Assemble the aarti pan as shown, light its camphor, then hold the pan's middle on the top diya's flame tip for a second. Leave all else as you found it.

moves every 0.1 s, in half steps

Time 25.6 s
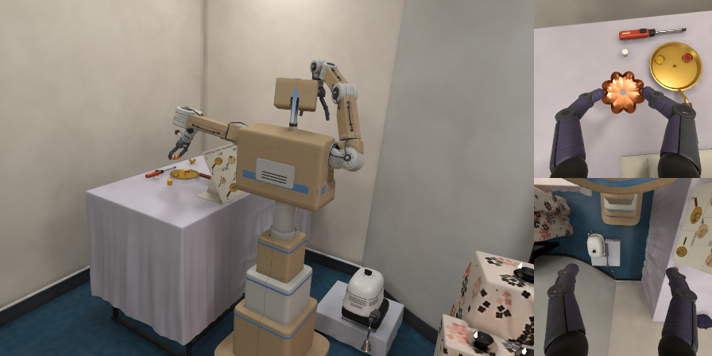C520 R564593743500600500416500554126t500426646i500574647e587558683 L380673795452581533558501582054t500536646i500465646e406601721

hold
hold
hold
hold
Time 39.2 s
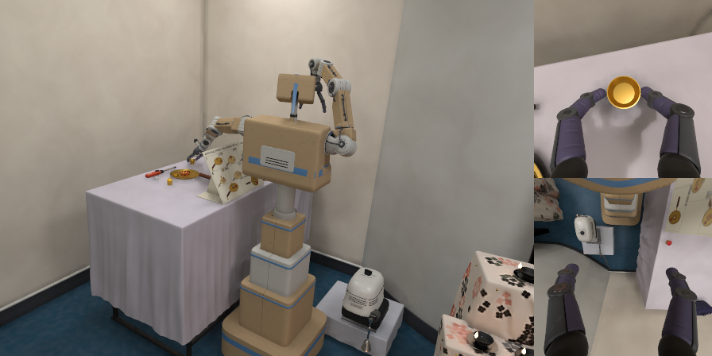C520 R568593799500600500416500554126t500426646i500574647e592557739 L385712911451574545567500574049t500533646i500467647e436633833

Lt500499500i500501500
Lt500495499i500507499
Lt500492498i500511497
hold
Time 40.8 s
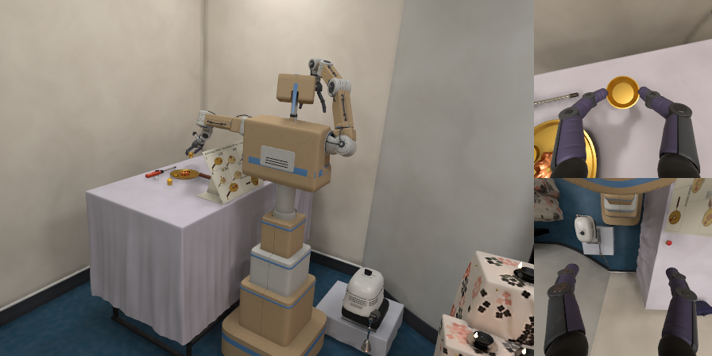C520 R568593799500600500416500554126t500426646i500574647e592557739 L385697896450574546568500573043t500530646i500470646e419621816

L498510391e455490412
L499510389499502498500e464486412
L499510392e473482414
L499510392499502498500e479482415
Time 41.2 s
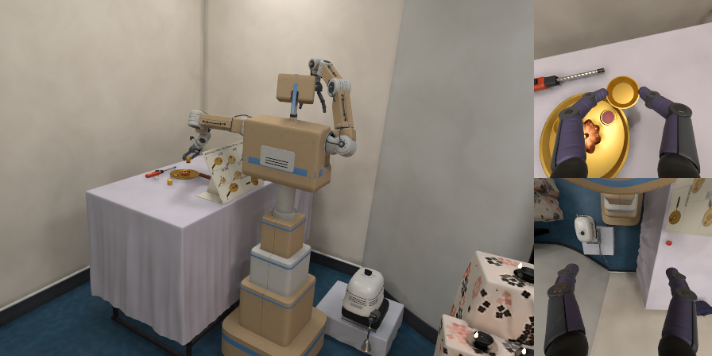C520 R568593799500600500416500554126t500426646i500574647e592557739 L384699874451574546569500573043t500530646i500470646e411618796

L498510391e485484412
L498510394500502500500
L497510399500502500500
L500508423
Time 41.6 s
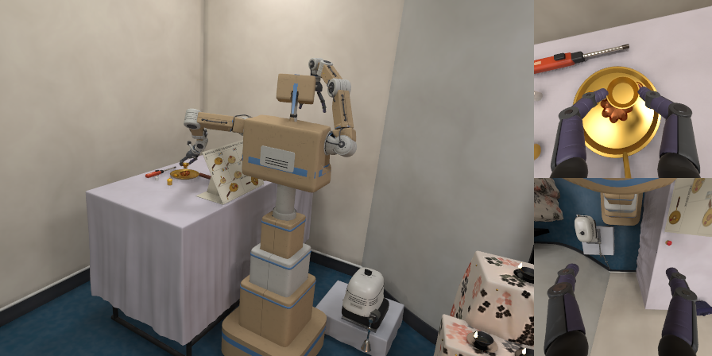C520 R568593798500600500416500554126t500426646i500574647e592558739 L384702853451574547570500572043t500530646i500470646e408613778

L499506453
L499508474
L501508492e501510492
L500508497e500512497
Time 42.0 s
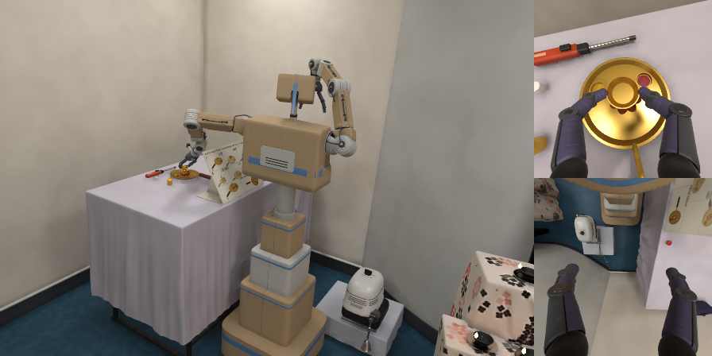C520 R568593799500600500416500554126t500426646i500574647e592558739 L383704849452574547570500572043t500530646i500470646e409613773

L500506497
L502504496
hold
L502498499
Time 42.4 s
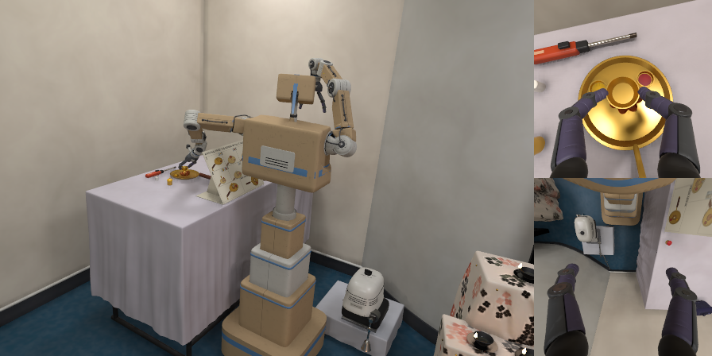C520 R568593799500600500416500554126t500426646i500574647e592558739 L383706848452574546570500572043t500530646i500470646e408614773

hold
hold
hold
hold
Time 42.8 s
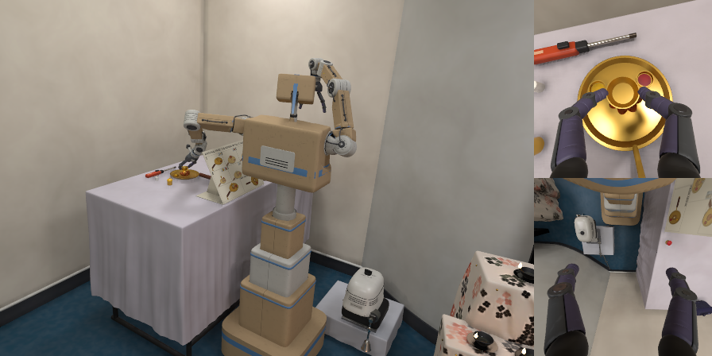C520 R568593799500600500416500554126t500426646i500574647e592558739 L383706849452574546570500572043t500530646i500470646e408614774

hold
L502498499
hold
hold
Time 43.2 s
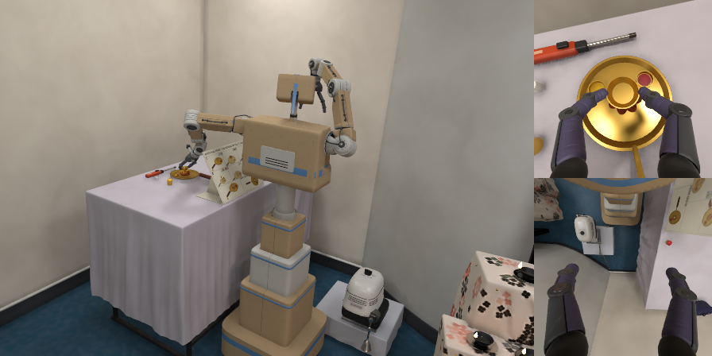C520 R568593799500600500416500554126t500426646i500574647e592558739 L383706849452574546570500572043t500530646i500470646e408615774

hold
L502496499
L501498502
hold
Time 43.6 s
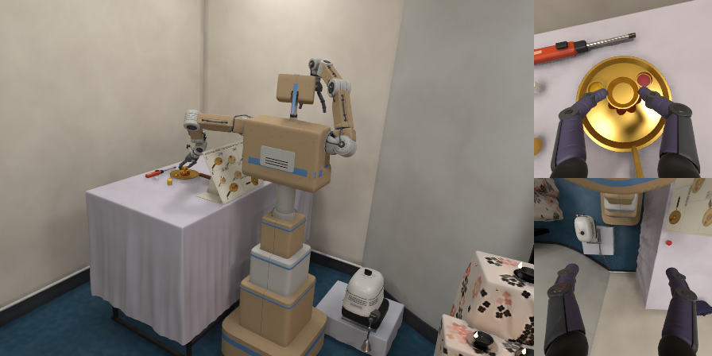C520 R568593799500600500416500554126t500426646i500574647e592558739 L383706849452574547570500572043t500530646i500470646e408615774

L502498499
L502498496
hold
L500498497
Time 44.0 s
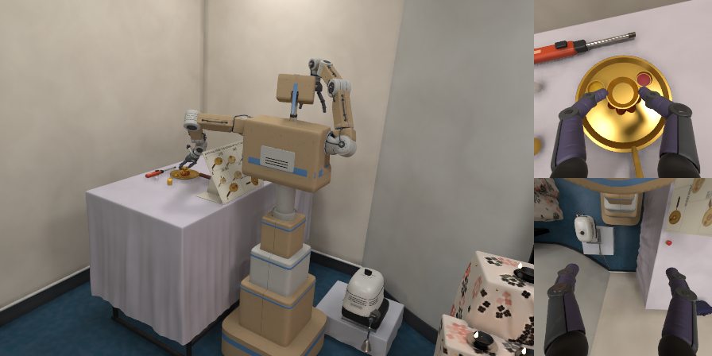C520 R568593799500600500416500554126t500426646i500574647e592558739 L384707849452574547570500572043t500530646i500470646e408615774

hold
hold
hold
L500496494
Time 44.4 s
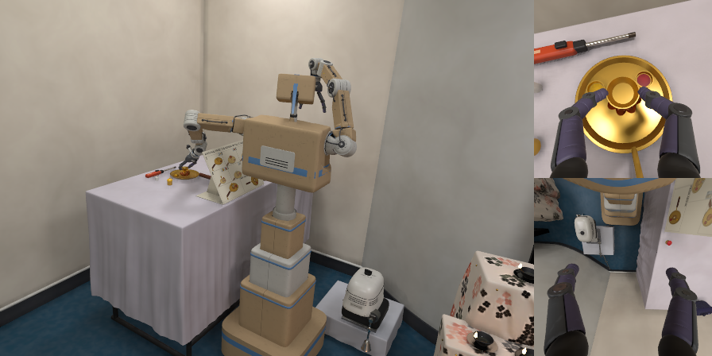C520 R568593799500600500416500554126t500426646i500574647e592558739 L383707849452574547570500572043t500530646i500470646e408615775

hold
hold
hold
hold
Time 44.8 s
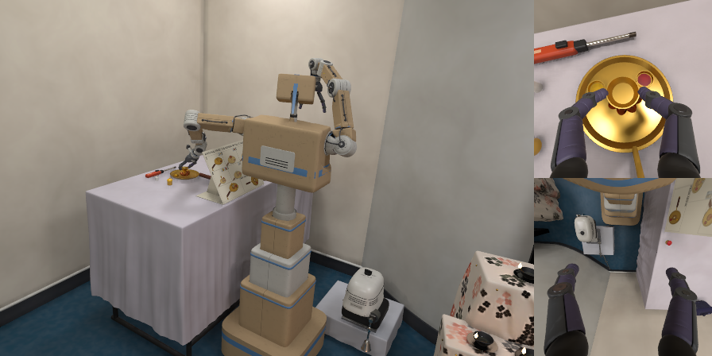C520 R568593799500600500416500554126t500426646i500574647e592558739 L383707849452574547570500572043t500530646i500470646e408615774

hold
hold
hold
hold
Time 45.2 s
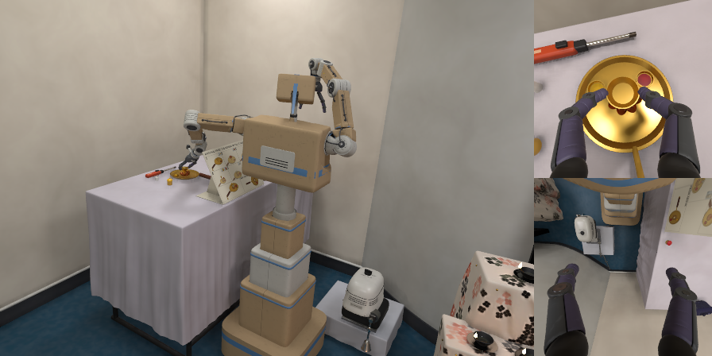C520 R568593799500600500416500554126t500426646i500574647e592558739 L383707849452574547570500572043t500530646i500470646e408615774

L500502497
L502506496
L502506496
L502506499
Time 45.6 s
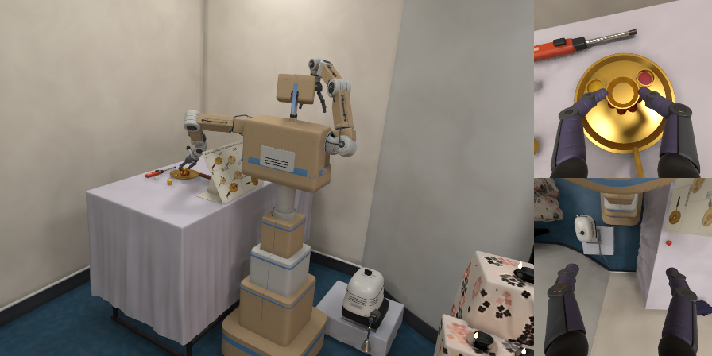C520 R568593799500600500416500554126t500426646i500574647e592558739 L383708849452574547570500572043t500530646i500470646e408616775

L500508497
L502508496
hold
L500498497
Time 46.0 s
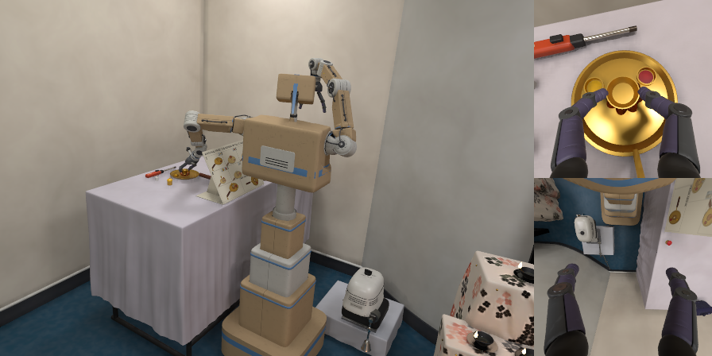C520 R568593799500600500416500554126t500426646i500574647e592558739 L384710849452574547570500572043t500530646i500470646e408617776

hold
hold
Lt500495499i500507499
Lt500498500i500502500
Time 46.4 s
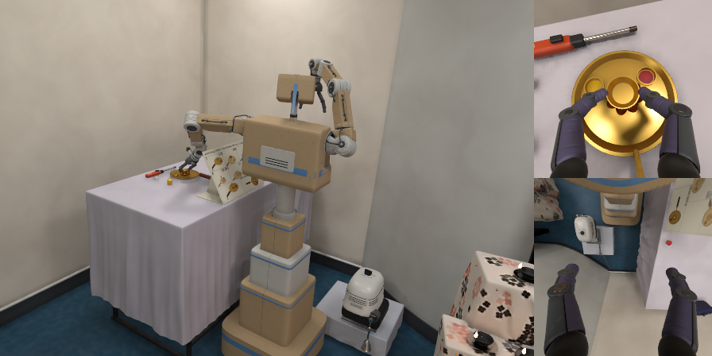C520 R568593799500600500416500554126t500426646i500574647e592558739 L383710849452574547570500572044t500530646i500470646e408616776

Lt500501500i500499500
Lt500503500i500497500
L500498497t500503500
Li500498500
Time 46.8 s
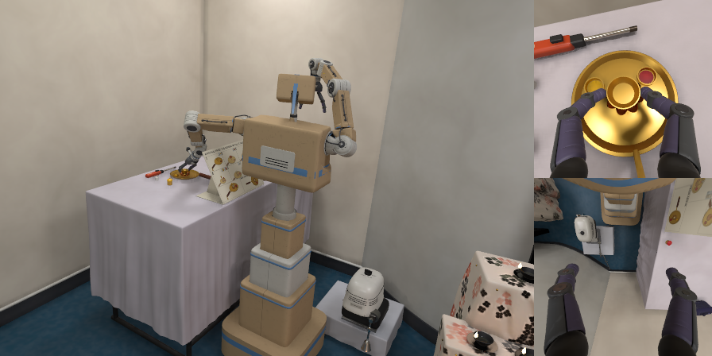C520 R568593799500600500416500554126t500426646i500574647e592558739 L383710849452574546570500572049t500533646i500468647e408617776

hold
Lt500501500
L503494497
L502484496502502499500
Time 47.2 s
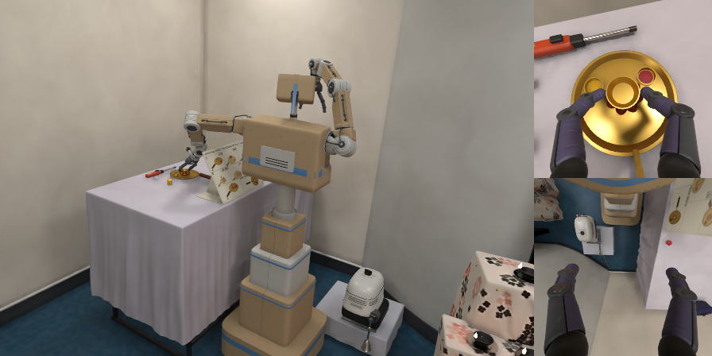C520 R568593799500600500416500554126t500426646i500574647e592558739 L384710849452574547570500572051t500534646i500467647e408616776

L499474496
L492474488
L484480482e502494477
L476486473e502496475
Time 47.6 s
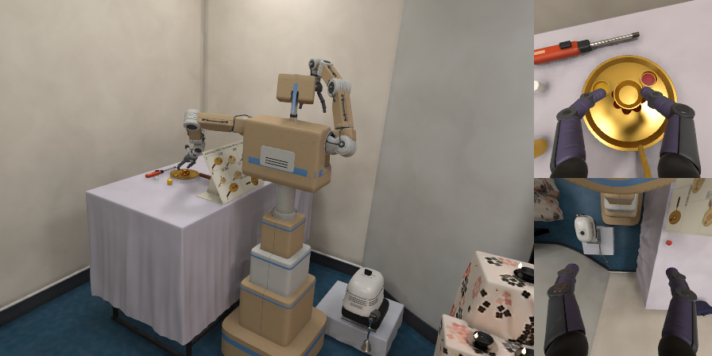C520 R568593799500600500416500554126t500426646i500574647e592558739 L381706847453574547570500571051t500534646i500467647e408614772

L472494468e503494473
L481506475e501504486
L491514487e499514498
L496516493
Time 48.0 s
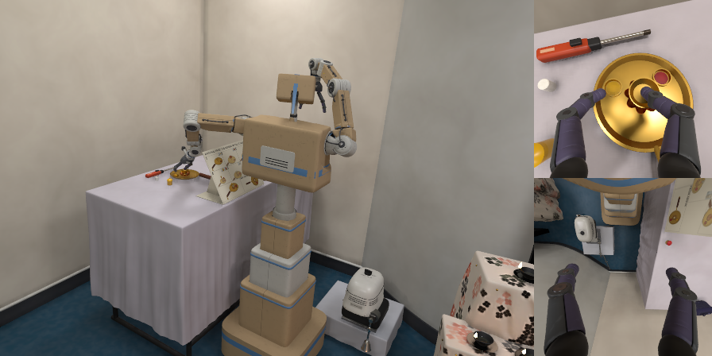C520 R568593798500600500416500554126t500426646i500574647e592558739 L378708843452574547570500571051t500534646i500467647e409614769

L500512497
L502510499
L502508499
L500510497
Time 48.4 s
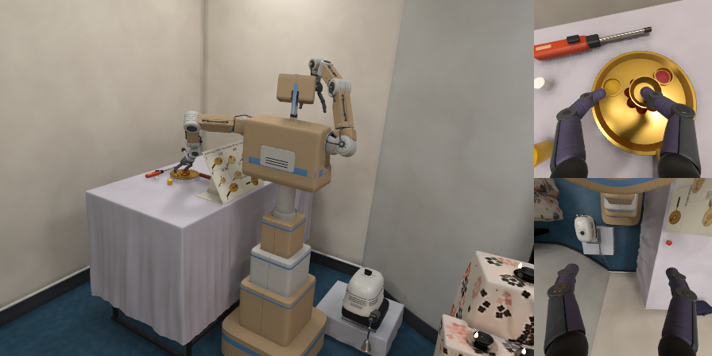C520 R569593798500600500416500554126t500426646i500574647e592558739 L377710843452574548570499571051t500534646i500467647e409616769

L500514497
hold
Lt500501501
Lt500502501
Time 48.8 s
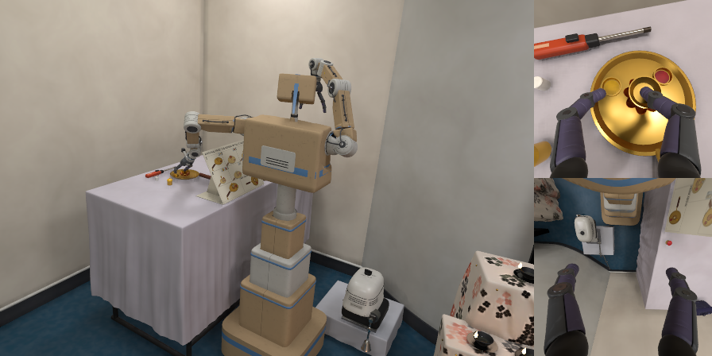C520 R569593798500600500416500554126t500426646i500574647e591558740 L378710843453573549570497571050t500533645i500467647e409617769

hold
hold
L500498497
L500486497t500503502
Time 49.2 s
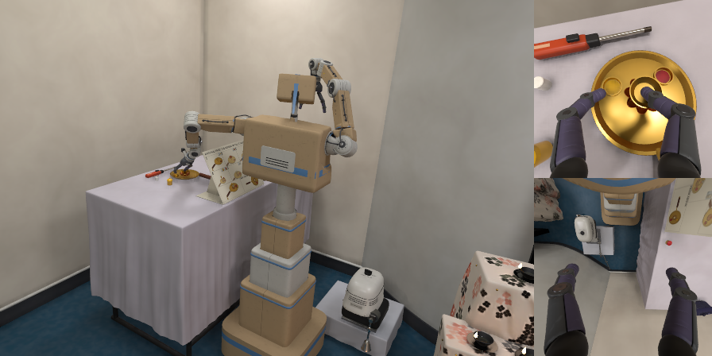C520 R568593798500600500416500554126t500426646i500574647e591558740 L377710843453574548570498571051t500535646i500467647e409616769

L505474503
L512466508t500500501
L523476514t500499499e499496511
L528490523t500498499e497510521
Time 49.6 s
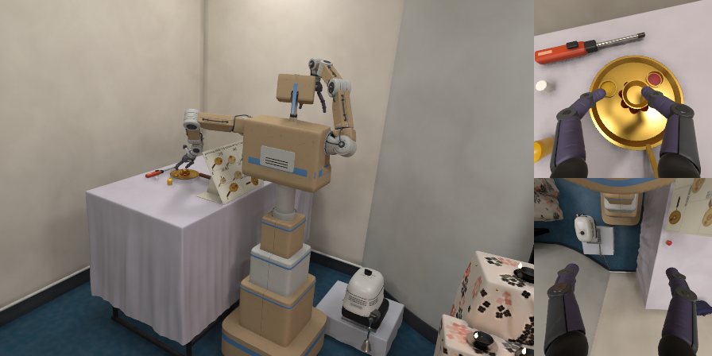C520 R569593798500600500416500554126t500426646i500574647e592558739 L380706846453574547570499571052t500535647i500467647e409613770

L525506526t500499499
L517516517
L511522506
L504520499
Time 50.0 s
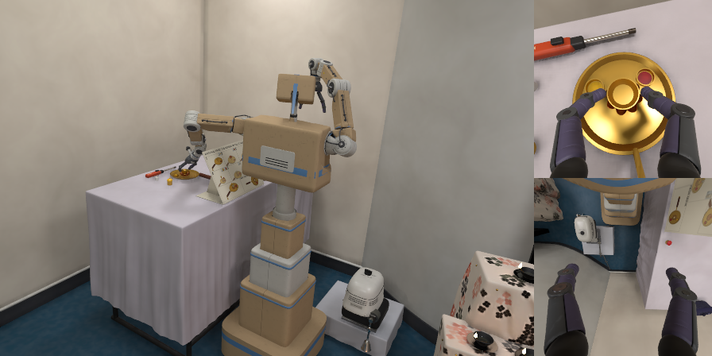C520 R568593799500600500416500554126t500426646i500574647e592558739 L384710849453574547570500571051t500535646i500467647e408616775

hold
L499502496
hold
Lt500495500i500505500
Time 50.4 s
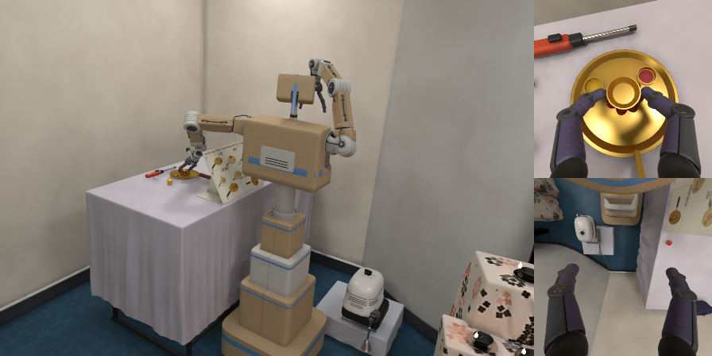C520 R568593798500600500416500554126t500426646i500574647e592558739 L383711849452574547570500571051t500534646i500467647e408617776

hold
Lt500495500i500505500
Lt500498499i500503499
Lt500494498i500509497
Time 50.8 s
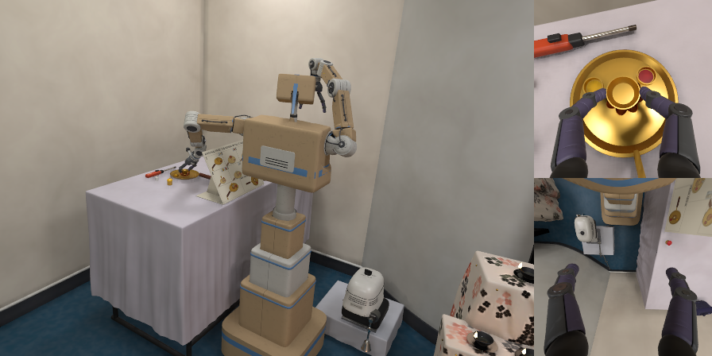C520 R568593799500600500416500554126t500426646i500574647e592558739 L383711849452574547570500571044t500531646i500470646e408617776

Lt500490497i500515496
Lt500489497
Lt500488498i500515497
hold
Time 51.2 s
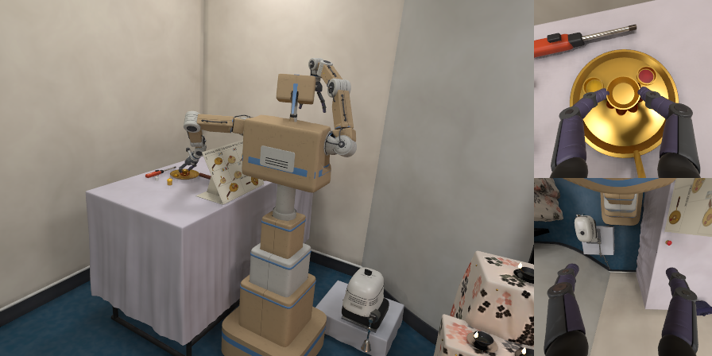C520 R568593799500600500416500554126t500426646i500574647e592558739 L383711849452574547570500571042t500530646i500472646e408617776

Li500515496
L500494497t500489497i500516496
hold
L503492497
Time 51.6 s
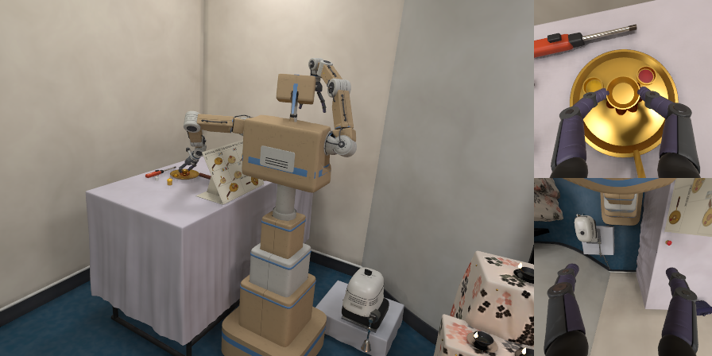C520 R568593799500600500416500554126t500426646i500574647e592558739 L383711849452574547570500571041t500530646i500471646e408617776

L503490497t500490497i500515496
hold
hold
hold
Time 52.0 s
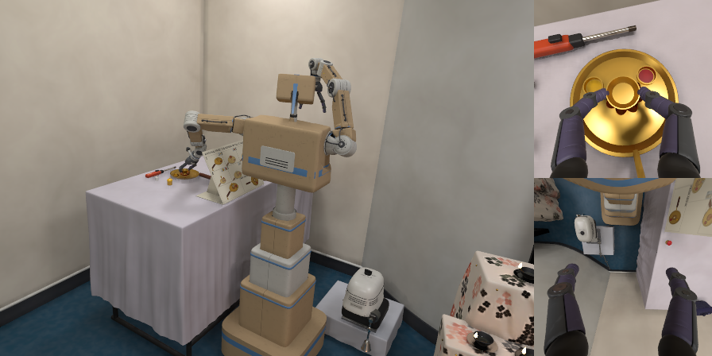C520 R568593799500600500416500554126t500426646i500574647e592558739 L384710849452574547570500571042t500530646i500471646e408616775

hold
L500498497
L500500497t500492498i500512497
Lt500497499i500504499
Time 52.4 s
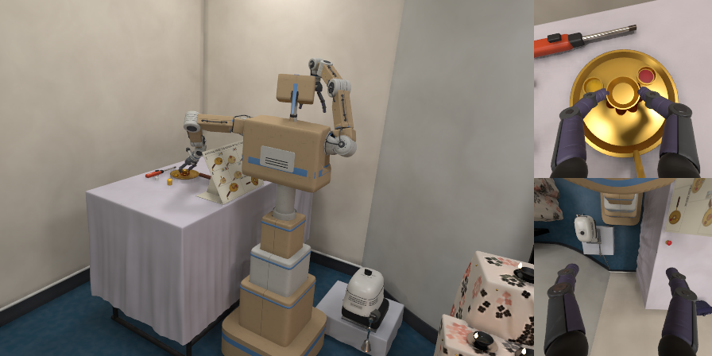C520 R568593799500600500416500554126t500426646i500574647e592558739 L383711849452574547570500571042t500530646i500471646e408617776

Lt500501500i500499500
Lt500503500i500497500
Lt500504500i500496500
hold
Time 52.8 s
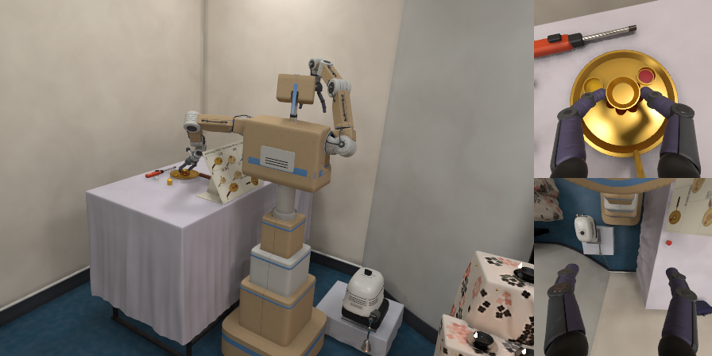C520 R568593799500600500416500554126t500426646i500574647e592558739 L383711849452574547570500571049t500534646i500468646e408617776

Li500497500
Lt500501500
hold
hold
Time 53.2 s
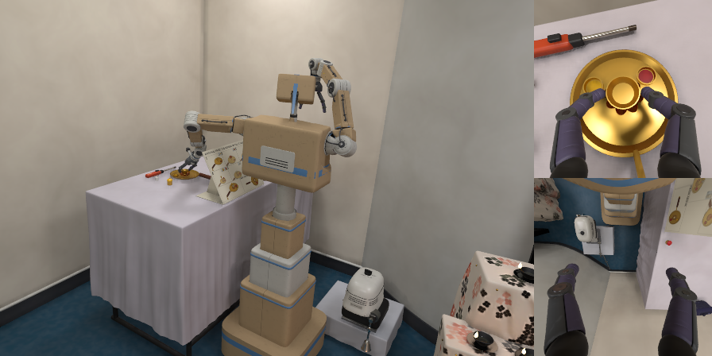C520 R568593799500600500416500554126t500426646i500574647e592558739 L383711849452574547570500571053t500535646i500466646e408617776

L500494497
L500480497
L502464499
L503452513499496498500e501484502
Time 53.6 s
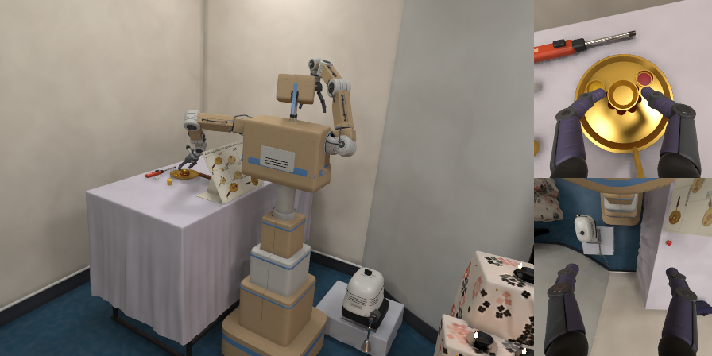C520 R568593799500600500416500554126t500426646i500574647e592558739 L383706849452574547570500571053t500535646i500466646e408615775

L508448533499492498500t500496500i500504500e500492524
L512464569497486497500t500497500i500505500e500506577
L516482598493480495500t500496500i500504500e509524620
L520492615495476494500t500496499i500505499
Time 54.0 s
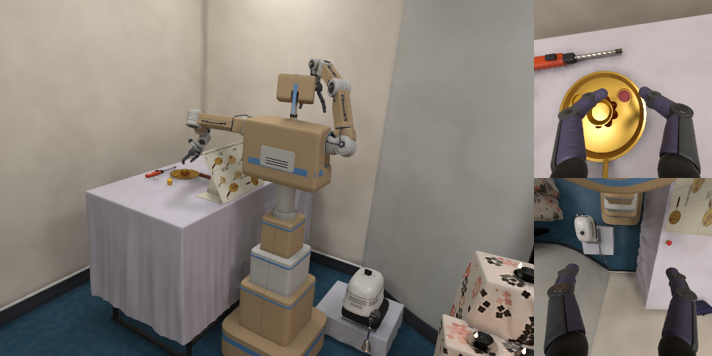C520 R568593798500600500416500554126t500426646i500574647e592558739 L386701865450577540562499578045t500531646i500470646e409615788

L522494614495474494500t500500501i500501500
L525492611495474494500t500500501
L531490603495474494500
L550492581498476494500
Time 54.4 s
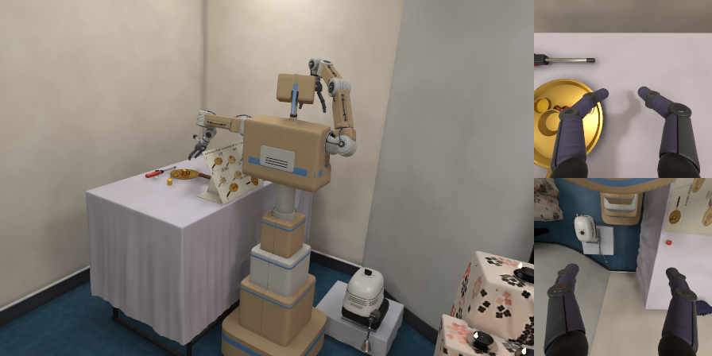C520 R568593799500600500416500554126t500426646i500574647e592557739 L390700885449581529549500587043t500531646i500471646e419620815

L569492562498478494500
L590492536496480495500
L605494517496480495500
L613494508499480496500
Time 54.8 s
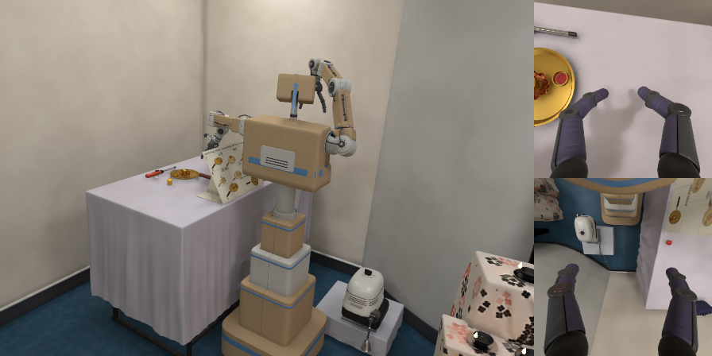C520 R568593799500600500416500554126t500426646i500574647e592557739 L411700895449584518533500594043t500530647i500471646e433623832

L615494504499482496500e573498556
L615496504498482494500e584482557
Re497506508 L609494503498482494500e591470553
Re497510508 L609492503498482494500e599470547
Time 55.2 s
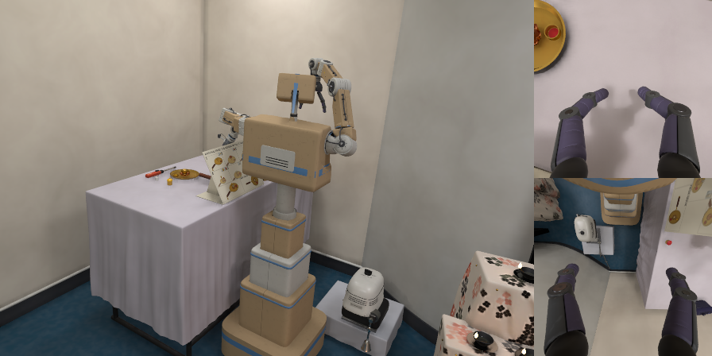C520 R568593799500600500416500554126t500426646i500574647e592557738 L434700896450586511521500598043t500530647i500471646e449620843

L608490502498480494500e605480539
L615490504499480493500e611486533
L613494502499480493500e613496526
L610494495499482493500e608502515
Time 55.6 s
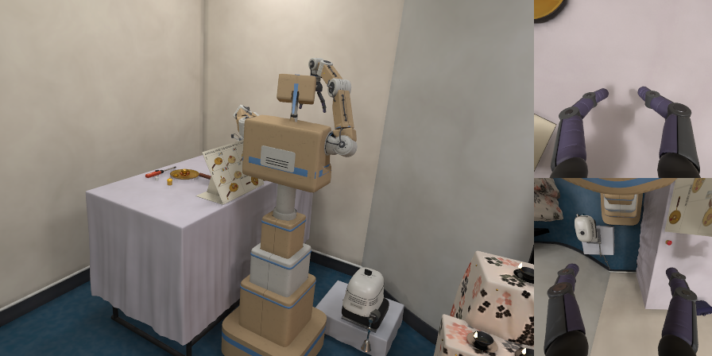C520 R568593799500600500416500554126t500426646i500574647e591558739 L458699897453588504507499600043t500530647i500471646e471616849

L604494486499482493500e597498508
L599494464499482493500e569486501
L591494443499484493500e533476498
L578496425499484493500e507470496
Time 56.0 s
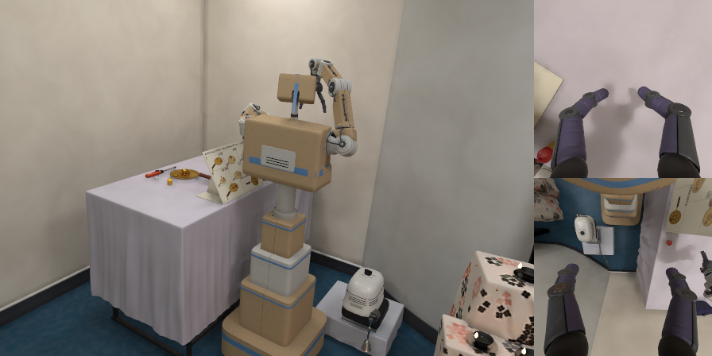C520 R569593799500600500416500554126t500426646i500574647e591557739 L478698889457590498494499600043t500530647i500471646e484612850

L574494412499484493500e502468496
L569494408500484494500e502474496
L572494409500484494500e512474495
L573496407499484493500e520470493
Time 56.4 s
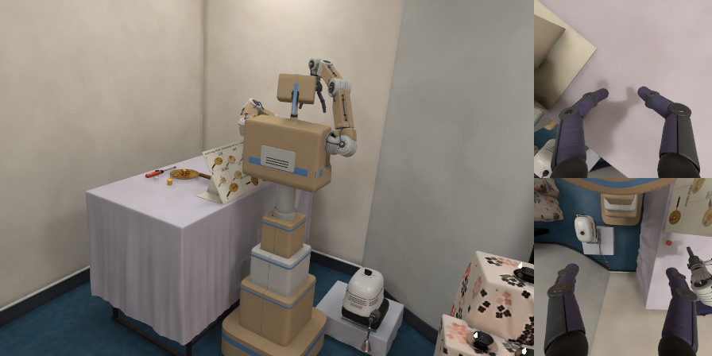C520 R568593799500600500416500554126t500426646i500574647e591557739 L494698871461592495483498598043t500530647i500471646e484605849

L575496406499484493500e527470492
L569496408498484494500e529482494
L569496411498484494500e526494496
L556496430499488493500
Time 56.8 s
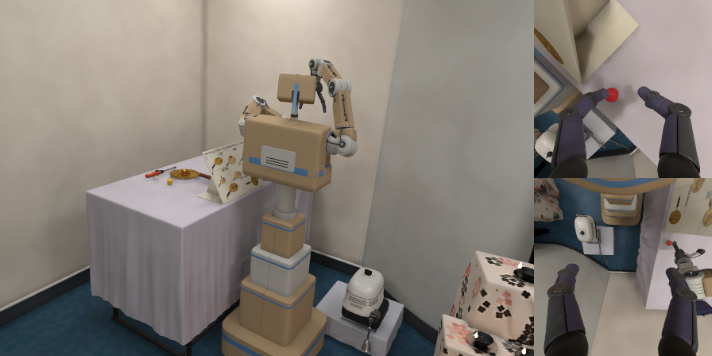C520 R568593798500600500416500554126t500426646i500574647e591557739 L508697853465593491472499596043t500530647i500471646e490601847

L539500450500492494500
L520504472
L508508488
L503506495
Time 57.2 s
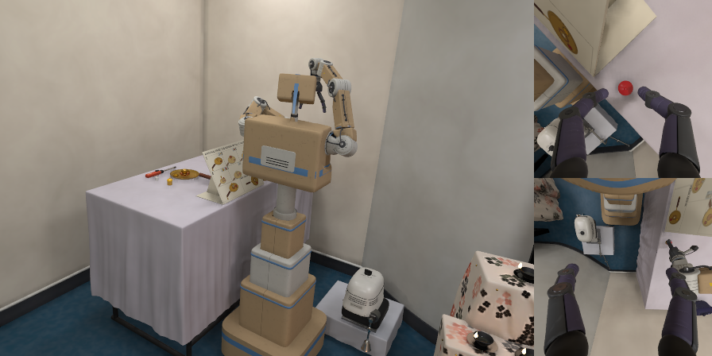C520 R568593799500600500416500554126t500426646i500574647e591558739 L512699848467594490469499595043t500530647i500471646e492602847

L500504497
L500502497
hold
hold
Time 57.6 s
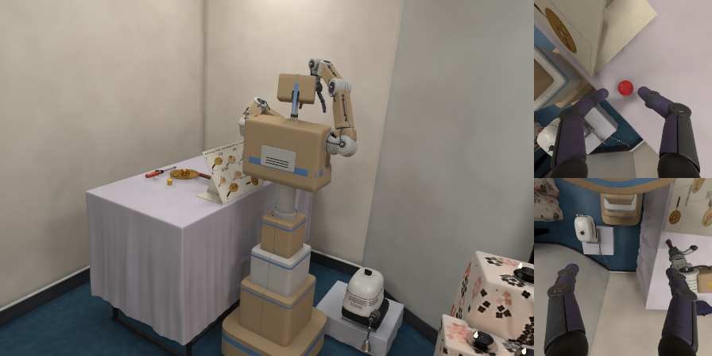C520 R568593799500600500416500554126t500426646i500574647e591557739 L512700848467594490470500595043t500530647i500471646e492603847

hold
hold
hold
hold
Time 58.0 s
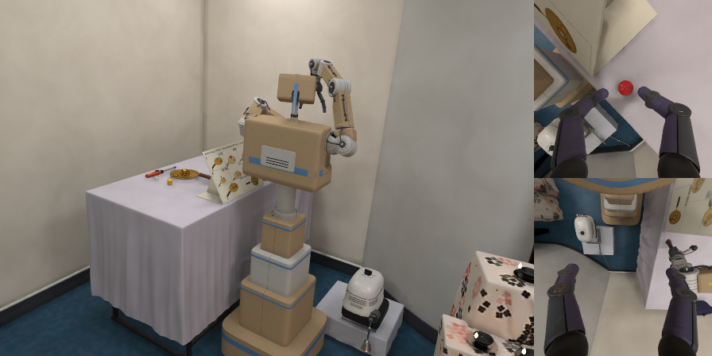C520 R568593799500600500416500554126t500426646i500574647e591557739 L512700848467594490470500595043t500530647i500471646e492603847

L499498496
hold
hold
hold
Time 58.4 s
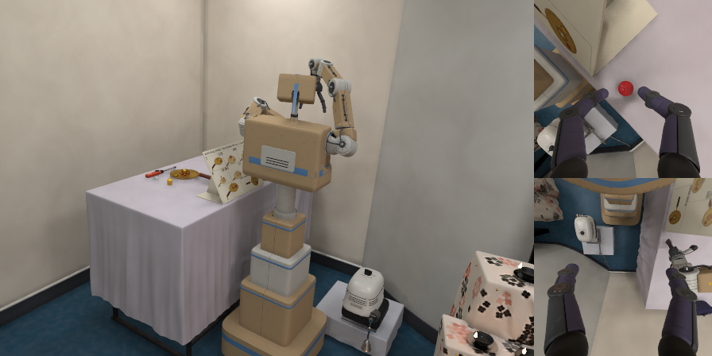C520 R568593799500600500416500554126t500426646i500574647e591557739 L511700848467594490470500595043t500530647i500471646e492603847

L499510498
L498524501
L498530501
L498530501499500498500
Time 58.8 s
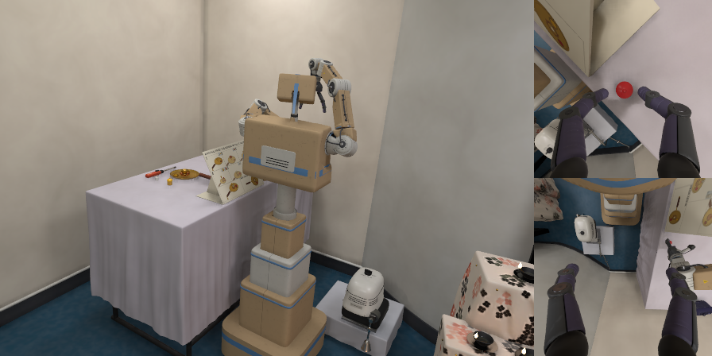C520 R568593799500600500416500554126t500426646i500574647e591557739 L511705849467594489469500595043t500530647i500471646e492606848

L499530498
L500528497
L502524496
L499520496
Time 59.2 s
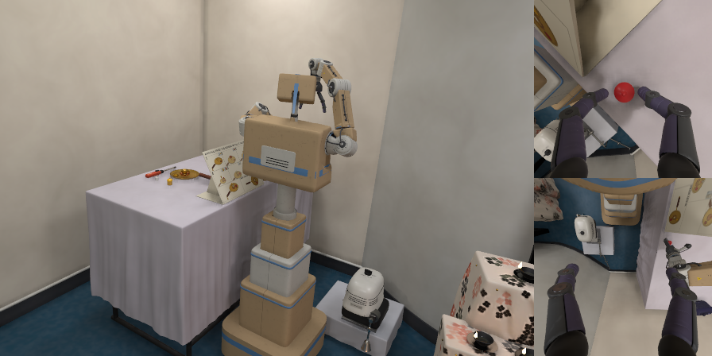C520 R568593799500600500416500554126t500426646i500574647e591557739 L511712849467594489469501595043t500530647i500471646e494611848

L500510497
L500502497
hold
Lt500493499i500505500
